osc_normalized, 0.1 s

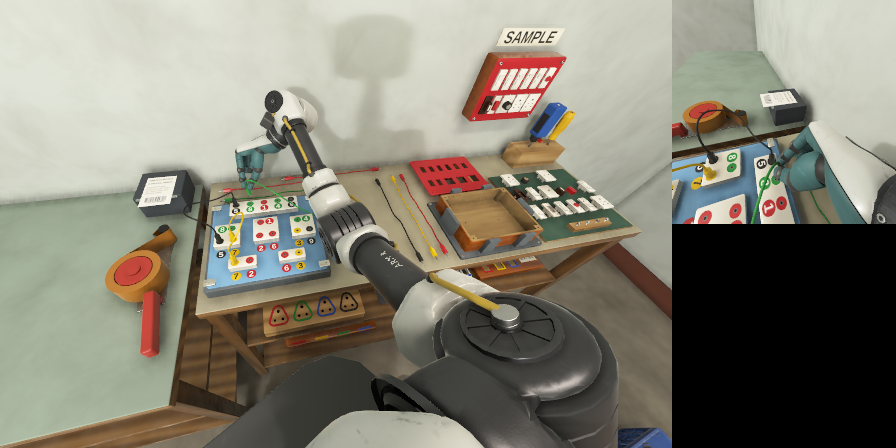R 632 -200 117, -27 46 -85, 86 50 0, 0, tips 15 38 125, 16 54 126, 7 44 66, -10 42 59, -22 40 54. Base. Head -38 46. Camera 97 -53 578, 48 -42 -77, -61 -79 5

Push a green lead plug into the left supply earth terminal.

[-0.001, 0.005, -0.005, 0.000, 0.000, 0.000, 1.00, 0.000, 0.000, 0.000, 0.000, 0.000, 0.000, 0.000, 0.000, 0.000, 0.000, 0.000, 0.000, 0.000, 0.000, 0.000, 0.000, 0.000, 0.000, 0.000, 0.000]
